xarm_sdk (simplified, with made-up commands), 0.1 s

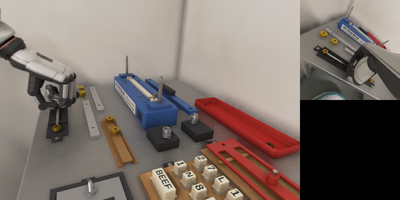R 431 134 7, 0 0 -100, 94 -34 0, 0, tips 25 56 153, 27 73 155, 9 62 97, -14 58 86, -30 57 78. Base. Camera 270 -430 266, 64 67 -38, 73 -68 5
arm.set_servo_cartesian([431.1, 133.9, 6.7, 180.0, -0.3, 69.9])
arm.set_gripper_position(0)
arm.move_thumb(24.7, 56.0, 153.1)
arm.move_index(27.2, 72.8, 155.4)
arm.move_middle(9.2, 61.7, 96.8)
arm.move_ring(-13.7, 57.8, 86.2)
arm.move_little(-30.3, 57.3, 77.7)
base.move(0.0, 0.0, 0.0)

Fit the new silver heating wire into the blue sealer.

arm.set_servo_cartesian([431.0, 134.3, 5.4, 180.1, -0.2, 69.9])
arm.move_thumb(24.9, 57.1, 152.8)
arm.move_index(27.4, 71.7, 155.0)
arm.move_middle(9.3, 62.3, 98.6)
arm.move_ring(-14.7, 58.4, 87.5)
arm.move_little(-30.0, 57.1, 79.0)
base.move(-0.2, 0.0, 0.0)
